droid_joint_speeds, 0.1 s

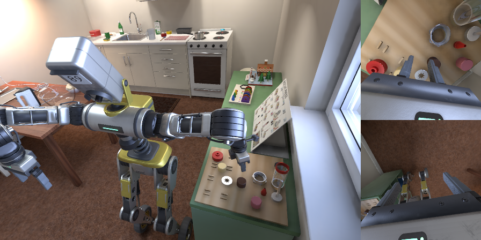R joints 116 44 -91 111 -66 98 -111, 374 -155 305, 0 0 -100, 0 -100 0, 110. L joints -41 128 -96 129 -80 -42 -74, -64 516 87, -8 15 -98, 89 45 -1, 38. Torso joints 430. Base. Camera 592 516 831, -74 -32 -59, -33 94 -10

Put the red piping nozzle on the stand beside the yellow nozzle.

[0.00, -0.03, 0.00, -0.02, 0.00, 0.00, 0.01, 0.00, 0.00, -0.01, 0.02, -0.03, -0.02, 0.02, 0.03, 0.65, 0.000, 0.057, 0.001, 0.00]
